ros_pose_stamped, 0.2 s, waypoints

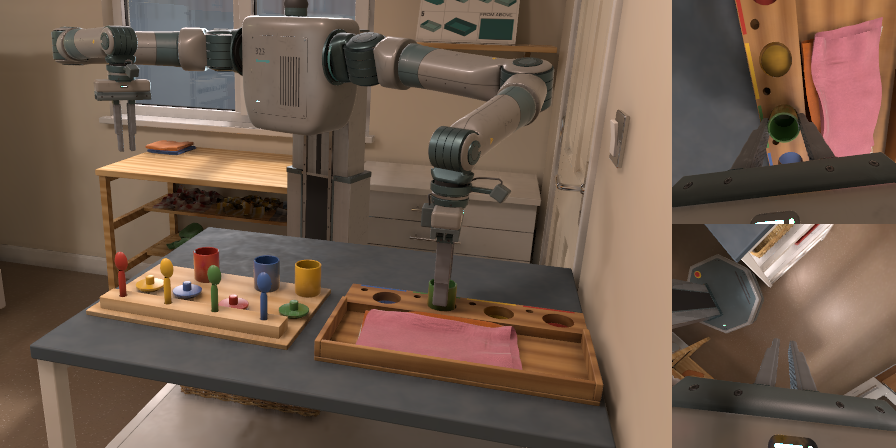R 416 -264 189, 1 0 -100, 87 -49 0, 16. L 479 654 51, 0 0 -100, 94 33 0, 49. Base. Camera 1456 1062 505, -80 -52 -30, -55 83 3
right_pose: {position: {x: 0.4159, y: -0.2636, z: 0.1887}, orientation: {x: 0.862, y: 0.507, z: 0.002, w: 0.001}}
right_gripper: {position: 0.0164}
left_pose: {position: {x: 0.4791, y: 0.6543, z: 0.0512}, orientation: {x: 0.578, y: 0.816, z: -0.002, w: 0.000}}
left_gripper: {position: 0.0494}
base: {forward: 0.0000, left: 0.0000, turn_left: 0.000}

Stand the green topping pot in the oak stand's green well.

right_pose: {position: {x: 0.4157, y: -0.2639, z: 0.1887}, orientation: {x: 0.862, y: 0.507, z: 0.004, w: 0.002}}
left_pose: {position: {x: 0.4791, y: 0.6543, z: 0.0492}, orientation: {x: 0.583, y: 0.812, z: -0.002, w: 0.001}}
left_gripper: {position: 0.0807}
base: {forward: 0.0000, left: -0.0001, turn_left: -0.001}
